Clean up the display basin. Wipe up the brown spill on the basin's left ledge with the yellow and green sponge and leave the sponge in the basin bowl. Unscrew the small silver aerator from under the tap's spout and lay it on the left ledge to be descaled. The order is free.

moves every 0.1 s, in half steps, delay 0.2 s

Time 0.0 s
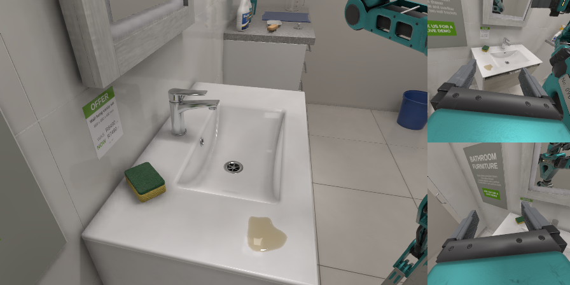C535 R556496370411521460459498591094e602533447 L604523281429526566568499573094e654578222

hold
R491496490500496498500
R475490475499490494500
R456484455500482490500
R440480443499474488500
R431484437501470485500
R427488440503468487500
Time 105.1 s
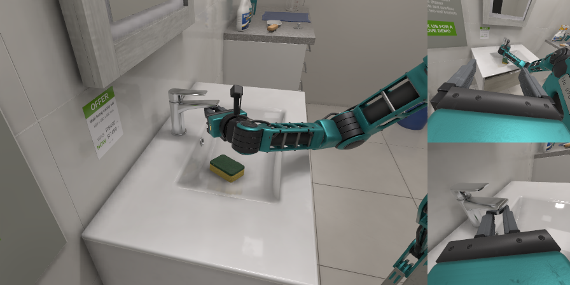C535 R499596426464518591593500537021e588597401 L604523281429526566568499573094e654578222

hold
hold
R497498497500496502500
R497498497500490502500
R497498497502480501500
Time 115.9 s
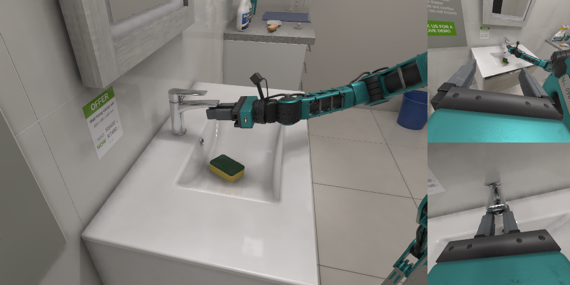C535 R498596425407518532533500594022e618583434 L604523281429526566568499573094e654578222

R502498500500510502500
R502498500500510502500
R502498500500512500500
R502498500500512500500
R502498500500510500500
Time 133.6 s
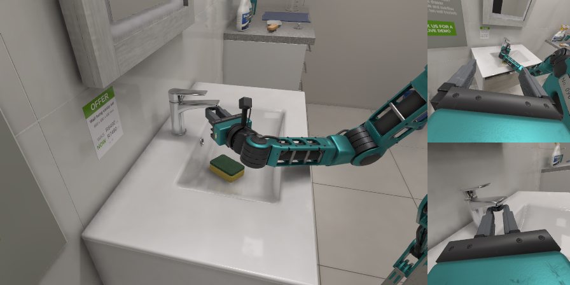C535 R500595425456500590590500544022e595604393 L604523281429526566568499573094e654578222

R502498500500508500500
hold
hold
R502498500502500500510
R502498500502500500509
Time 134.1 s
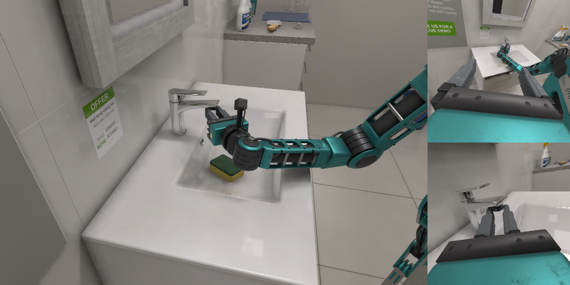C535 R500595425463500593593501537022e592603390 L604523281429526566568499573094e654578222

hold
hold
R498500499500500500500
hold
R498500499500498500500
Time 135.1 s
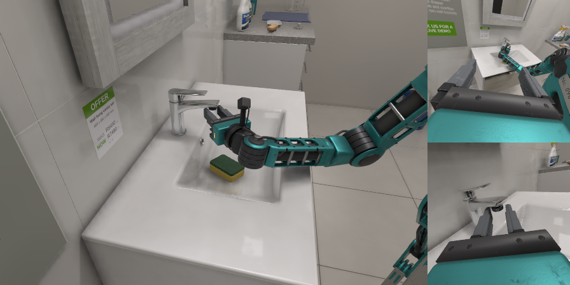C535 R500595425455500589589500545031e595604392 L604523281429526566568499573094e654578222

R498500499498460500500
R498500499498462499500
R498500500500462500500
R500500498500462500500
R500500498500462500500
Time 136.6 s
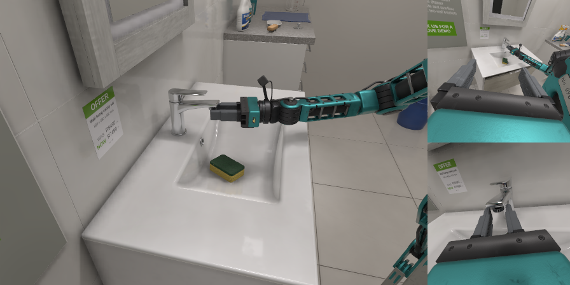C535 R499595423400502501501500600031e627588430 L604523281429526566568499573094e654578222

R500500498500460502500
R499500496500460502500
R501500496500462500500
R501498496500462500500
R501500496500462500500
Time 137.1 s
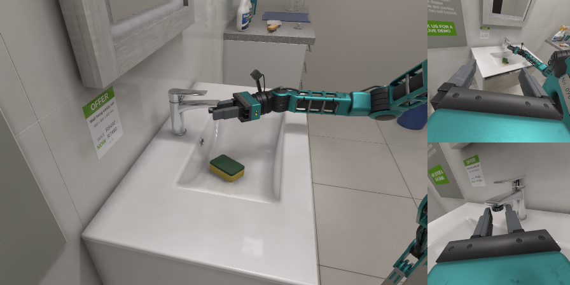C535 R499595423406501465465500594031e624591427 L604523281429526566568499573094e654578222

R501500498498462500500
R501500498499468502500
R500500498500476502500
R499498496
R499498496500496500500
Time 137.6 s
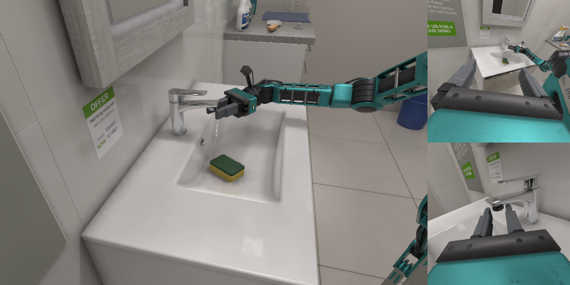C535 R500595423423500437437500577031e611586430 L604523281429526566568499573094e654578222

hold
R497498497500500500469
hold
hold
hold
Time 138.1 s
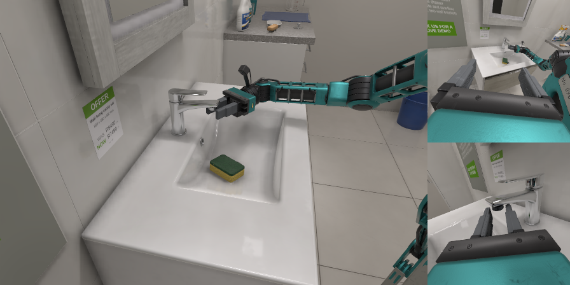C535 R500595423425500434434500575029e608585431 L604523281429526566568499573094e654578222

hold
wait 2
R499500496500508500500
R499500496500516500500
R500500498502524500500
R500500498502530500500
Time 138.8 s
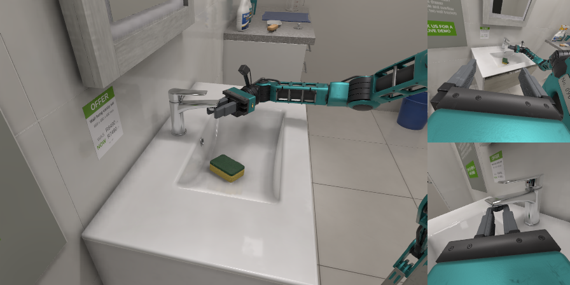C535 R500595423423500436436500577021e609586430 L604523281429526566568499573094e654578222

R500500498500532500500
R500500498500534500500
R498500499500534500500
R500500498500532500500
R498500499500532500500
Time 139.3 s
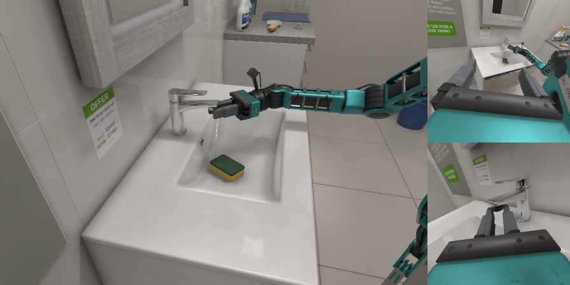C535 R499595423409500460460500591021e621591427 L604523281429526566568499573094e654578222

R498500499500534502500
R498500499500534502500
R498498500500532500500
R498498500500532500500
R500498500500532500500e492492508
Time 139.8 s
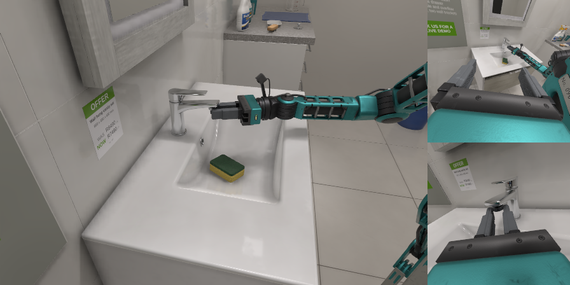C535 R499595424400500490490500600021e627593425 L604523281429526566568499573094e654578222

R500498500500534500500
R500498500500534500500
R500498500500534500500
R500498500500534500500
R500498500500534500500
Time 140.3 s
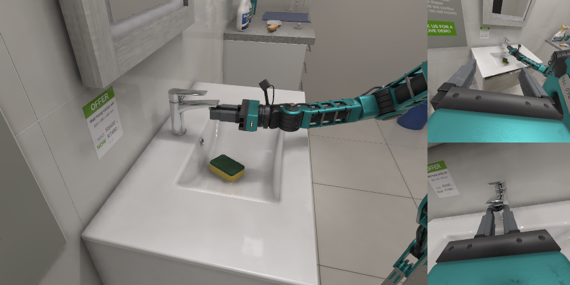C535 R499595424402500521521500598022e625592427 L604523281429526566568499573094e654578222

R502498500500534500500
R502498500500534500500
R502498501500534500500
R502500501500534500500
R502500500500534500500
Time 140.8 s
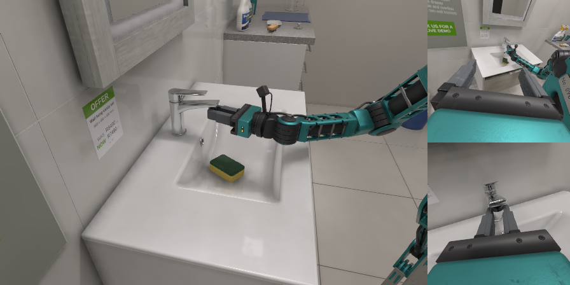C535 R499595424414500551551500586022e617599417 L604523281429526566568499573094e654578222

R502500500500532500500
R502500500500532500500
R502500500500532500500
R504500499500534500500
R504500499500532500500
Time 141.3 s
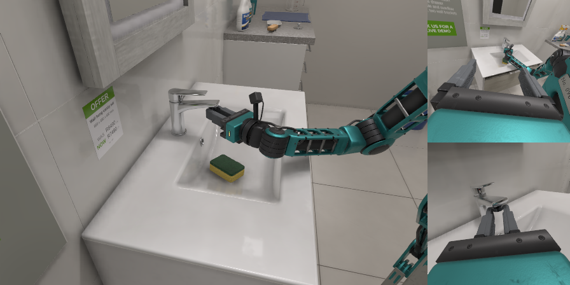C535 R500595425434500575575500566022e606604403 L604523281429526566568499573094e654578222

R504500499500530500500
R504500499500526500500
R504498499500520500500
R502498500500510500500
hold
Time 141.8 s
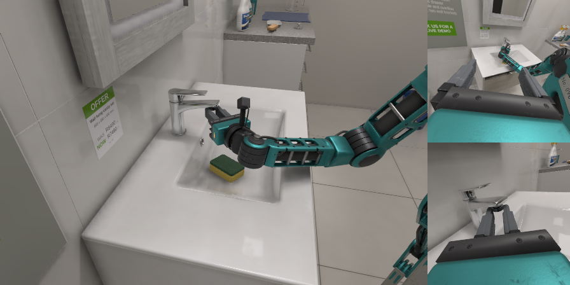C535 R500595425459500591591500541022e594604391 L604523281429526566568499573094e654578222

hold
hold
R501498498500500500510
R501498498500502500509
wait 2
R498498499
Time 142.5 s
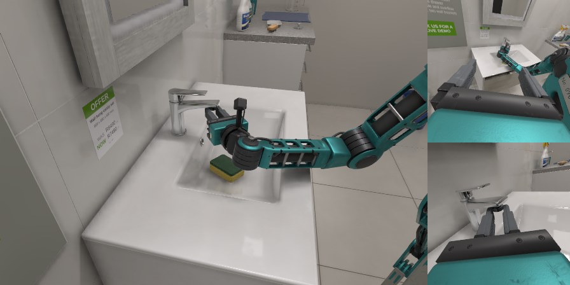C535 R500595425464500593593500536023e592603389 L604523281429526566568499573094e654578222

hold
R498498499500492502500
R499498496500484500500
R500498498500476500500
R500500500500468500500
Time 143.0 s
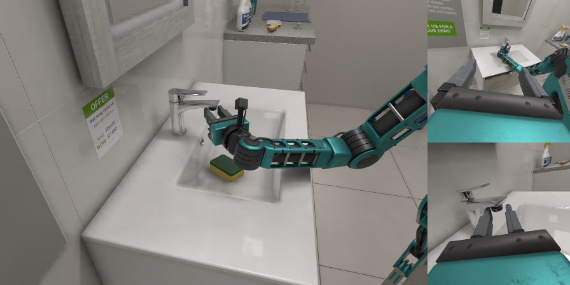C535 R500595425461500592592500539031e592603389 L604523281429526566568499573094e654578222

R498502500500464500500
R498500499500462500500
R500500498500462500500
R500500500500462500500
R498500500500462498500
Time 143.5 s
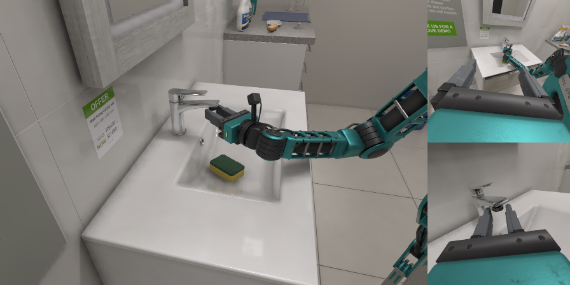C535 R500595424434501575575500566031e605605401 L604523281429526566568499573094e654578222

R500500498500462498500
R500500498500462500500
R500500498500462500500
R500500498500462500500
R500500500500462500500
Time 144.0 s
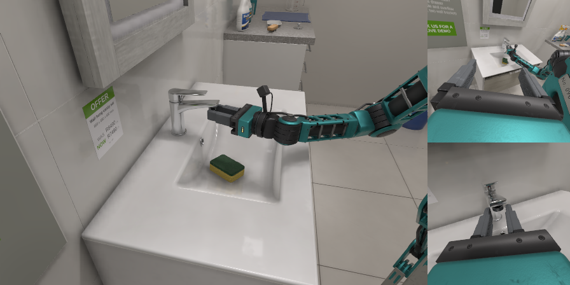C535 R500595424412502547547500588031e618599417 L604523281429526566568499573094e654578222

R498500500500462500500
R500502498500462500500
R500500498500462500500
R500500500500462500500
R500500498500462500500
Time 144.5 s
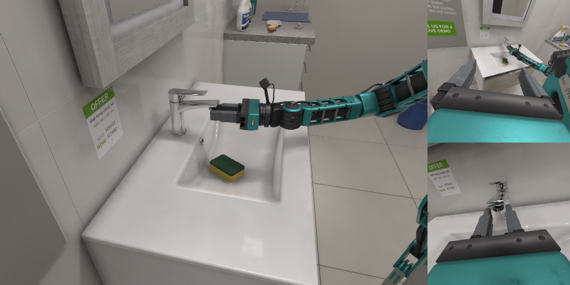C535 R500595423401502512512500599031e626590429 L604523281429526566568499573094e654578222

R500502498500462500500
R500500498500460500500
R501500496500460500500
R501500496500462502500
R499500496500462502500
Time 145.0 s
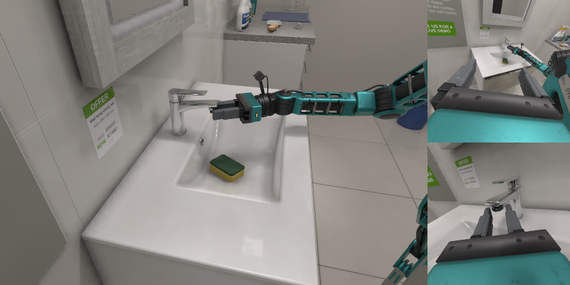C535 R500595423403502475475500597031e626591427 L604523281429526566568499573094e654578222

R500500498500462500500
R501500498498462500500
R501498498498464500500
R501498496500472500500
R501500498500482500500
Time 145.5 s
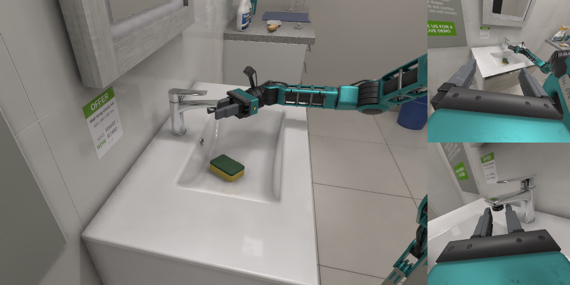C535 R500595423418500443443500582031e615588430 L604523281429526566568499573094e654578222

hold
hold
hold
R498498499500500500469
hold
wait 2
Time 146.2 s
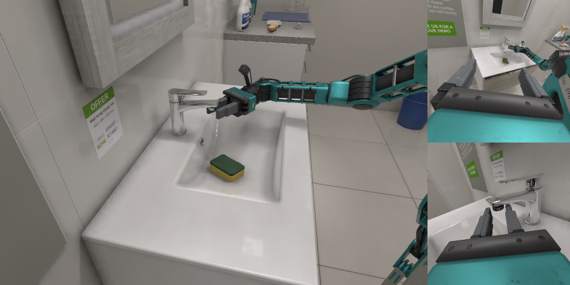C535 R500595423425500434434500575030e609585431 L604523281429526566568499573094e654578222

hold
hold
R499500496500504500500
R499500496500512500500
R499500496502522500500
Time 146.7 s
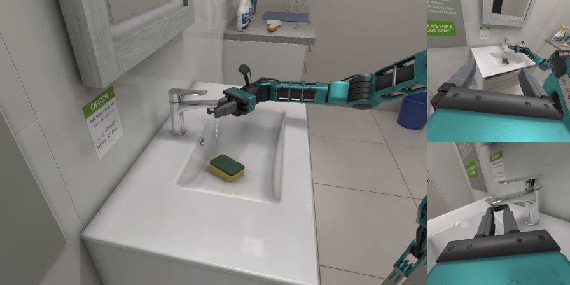C535 R500595423424500434434500576022e608585431 L604523281429526566568499573094e654578222

R500502498502532500500
R500500498500536500500
R500500498500538502500
R498500499500538502500
R498500499500536500500
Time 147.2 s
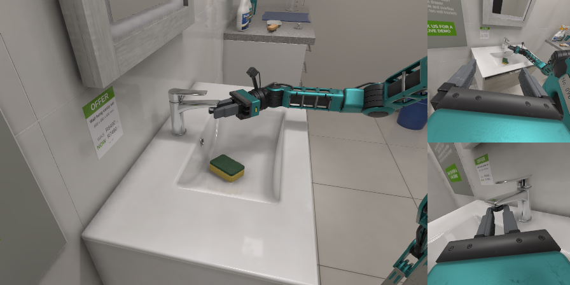C535 R500595423410500457457500590022e619589428 L604523281429526566568499573094e654578222

R498500499502536500500
R498500499502538500500
R498500499500538500500
R498500499500536500500e500492508
R500500500502536500500
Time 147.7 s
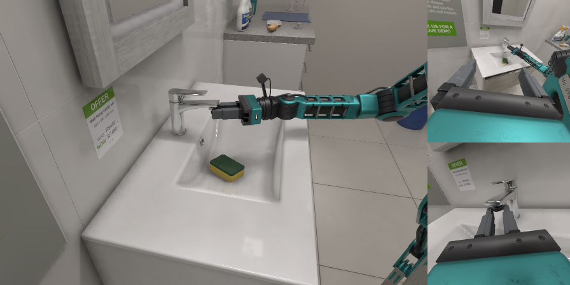C535 R500595424400500493493500600022e628592426 L604523281429526566568499573094e654578222

R500500500500538500500
R500500500500538500500
R500500500502536500500
R500500500500536500500
R500500500500538500500
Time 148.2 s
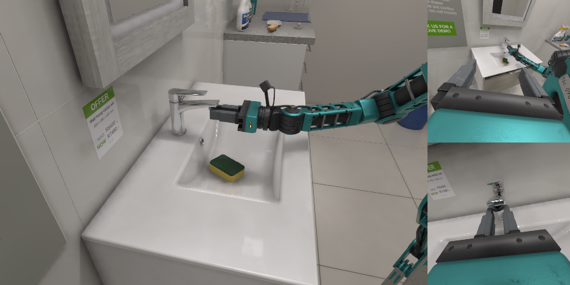C535 R500595424404500529529500596022e625593425 L604523281429526566568499573094e654578222

R500500500502538500500
R500500500502538500500
R500500502500538500500
R500502502500538500500
R500502502500538500500
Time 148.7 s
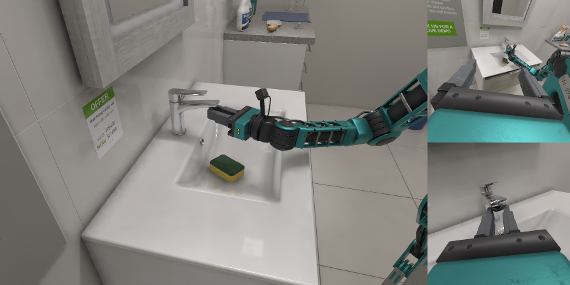C535 R500595424421500561561500579022e615602411 L604523281429526566568499573094e654578222

R502502501500538500500
R502502501500538500500
R502504501500538500500
R502504501500532500500
R502504500500526498500
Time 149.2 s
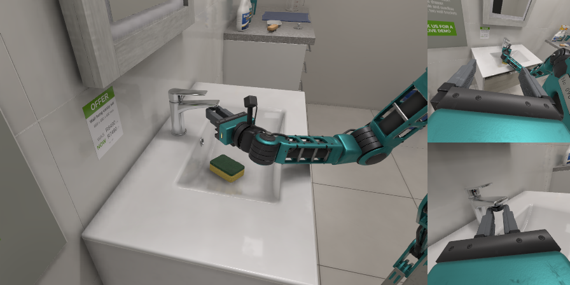C535 R500595424448500586586500552022e601605395 L604523281429526566568499573094e654578222

R502504500500518498500
hold
hold
R502504500500500500510
R502504500500500500509
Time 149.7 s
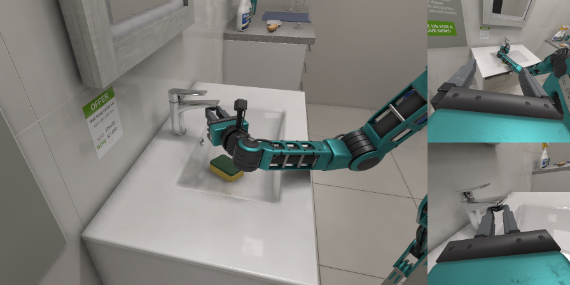C535 R500595425464499593593500536022e592603387 L604523281429526566568499573094e654578222

hold
hold
R500498500498498500500
R498498500498490500500
R498498500500482500500
